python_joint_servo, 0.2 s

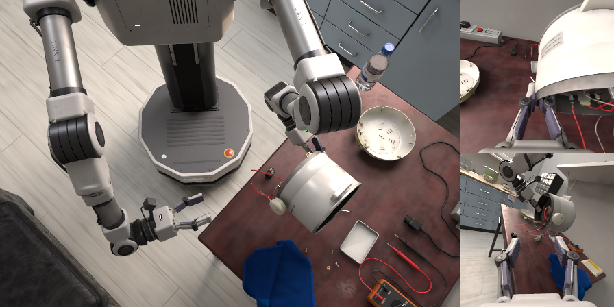R joints 84 -10 54 82 -93 1, 552 60 167, -32 95 -1, 83 28 49, 63. L joints 101 10 138 25 98 25, 442 398 167, 71 54 -44, 66 -74 16, 5. Torso joints 731. Camera 736 115 1139, -32 3 -95, 6 100 1
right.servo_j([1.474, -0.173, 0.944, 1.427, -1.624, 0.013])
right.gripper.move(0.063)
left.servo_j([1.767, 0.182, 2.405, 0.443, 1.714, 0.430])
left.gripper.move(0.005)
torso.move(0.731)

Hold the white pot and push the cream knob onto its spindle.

right.servo_j([1.475, -0.174, 0.946, 1.427, -1.624, 0.011])
left.servo_j([1.770, 0.319, 2.377, 0.496, 1.690, 0.426])
left.gripper.move(0.000)
